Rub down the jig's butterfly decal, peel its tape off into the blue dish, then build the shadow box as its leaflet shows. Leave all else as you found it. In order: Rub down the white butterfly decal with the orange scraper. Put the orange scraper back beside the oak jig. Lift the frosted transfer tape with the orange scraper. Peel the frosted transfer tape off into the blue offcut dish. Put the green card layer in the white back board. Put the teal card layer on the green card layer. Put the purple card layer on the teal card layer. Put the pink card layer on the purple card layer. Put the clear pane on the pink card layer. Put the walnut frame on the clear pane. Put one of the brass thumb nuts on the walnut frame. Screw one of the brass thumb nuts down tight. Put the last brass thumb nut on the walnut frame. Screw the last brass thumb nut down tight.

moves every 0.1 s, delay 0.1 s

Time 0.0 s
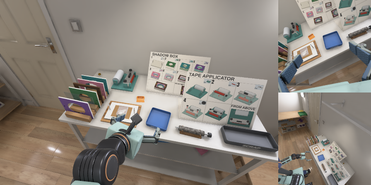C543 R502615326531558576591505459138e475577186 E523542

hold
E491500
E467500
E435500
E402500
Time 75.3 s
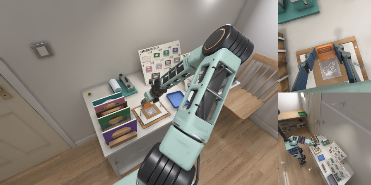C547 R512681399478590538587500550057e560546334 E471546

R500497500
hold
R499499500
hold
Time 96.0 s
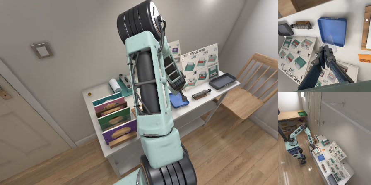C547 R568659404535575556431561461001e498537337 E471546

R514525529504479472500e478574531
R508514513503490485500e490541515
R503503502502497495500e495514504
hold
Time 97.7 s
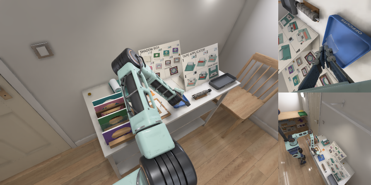C547 R575680415539562568469578446001e490572354 E471546

R499510494483500510506
R499506496485500509507
R500503498487500508500
R499505497487500508500
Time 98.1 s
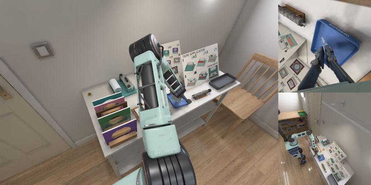C547 R574686412529581550459558430007e509558353 E471546

R501504498489500507504
R502503500491500505500
R503498502493500504500
R504496503495500504500e566506474
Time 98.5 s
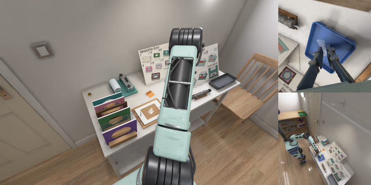C547 R574688412522591536454542421013e540549345 E471546

R501499502494499505505e551513480
R501503502489500507500
R501504503485500510505
R501504502484500511500
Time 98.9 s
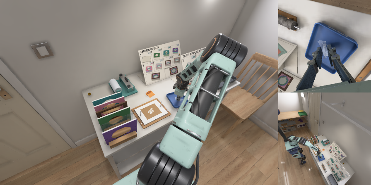C547 R575686413516596524452529417018e564555337 E471546

R501504502485500510500
R500507502487500508500
R500509501490500506500
R500506500494500503500
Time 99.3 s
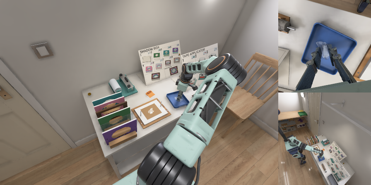C547 R575688414501600502450502414023e572571338 E471546

hold
R500501500500500500500
hold
R500501499500500500531
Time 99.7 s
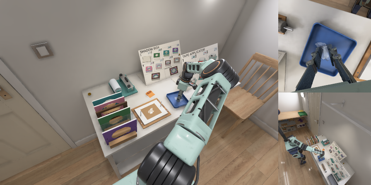C547 R575689415498600497450496414023e571576341 E471546

R499501498
R498498497499500501500
R498486498503500499500
R498472498508500495500
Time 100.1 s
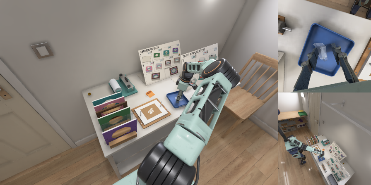C547 R575688413498600497450496414051e571575340 E471546

R498463496511500493500
R498463497510500494500
R499477498506500497500
R500493499
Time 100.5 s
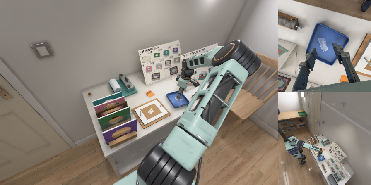C547 R574673412507599512450514414054e570556333 E471546

hold
hold
hold
hold
R485487490505492501485e504481483
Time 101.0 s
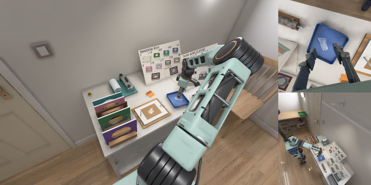C547 R574673412507599512450514414054e570554331 E471546

R470475479510485502473e505463466
R462475471514481502500e502460460
R458486469515478503468
R456494470517476504500
